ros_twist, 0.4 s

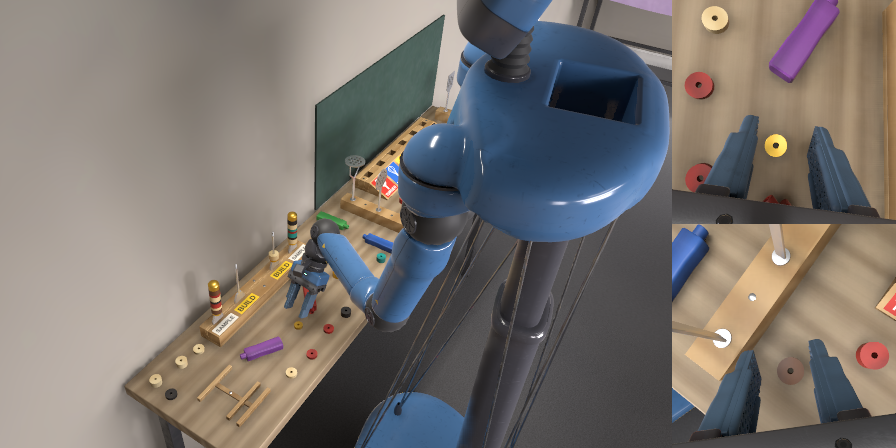R 282 -542 81, 42 27 -87, 56 -83 1, 41. L 428 43 76, 15 48 -86, 96 -29 0, 42. Base. Camera -54 1046 1296, 27 -72 -64, -93 -38 3

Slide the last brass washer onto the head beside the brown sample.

right_twist: {linear: {x: -0.001, y: 0.001, z: -0.012}, angular: {x: 0.02, y: 0.00, z: -0.02}}
right_gripper: {position: 0.041}
left_twist: {linear: {x: 0.000, y: 0.000, z: 0.000}, angular: {x: 0.00, y: 0.00, z: 0.00}}
left_gripper: {position: 0.042}
cmd_vel: {linear: {x: 0.000, y: 0.000}, angular: {z: 0.000}}
